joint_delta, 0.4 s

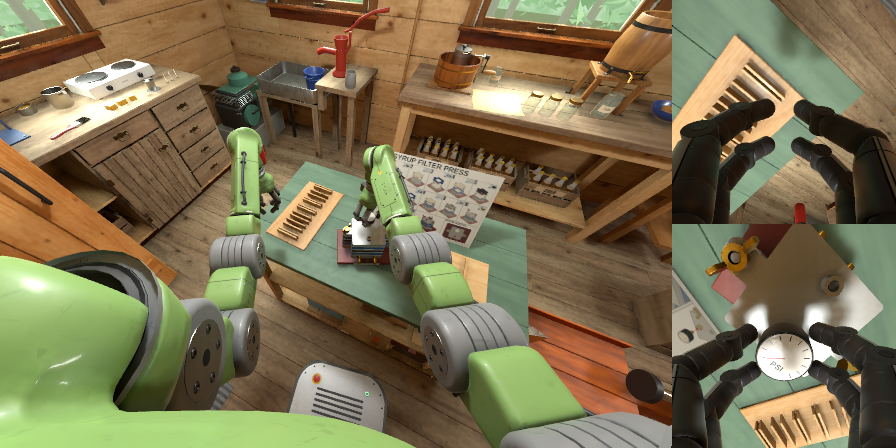R joints -22 52 10 35 140 119 16, 643 28 172, -1 0 -100, -83 56 0, 41, tips 19 -29 146, 18 29 146, -18 29 146, -18 -29 146. L joints 21 16 55 41 57 -144 -26, 563 382 220, 0 0 -100, -46 89 0, 14, tips 18 15 146, 18 -15 146, -18 -15 147, -18 15 147. Torso joints 796. Base. Camera 107 20 834, 58 14 -80, 24 -97 0

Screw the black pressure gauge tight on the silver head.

R501480551462512483033499t500500500i500500500m500500500r500500500 Lt500499500i500499501m500500500r500500499 B500500500
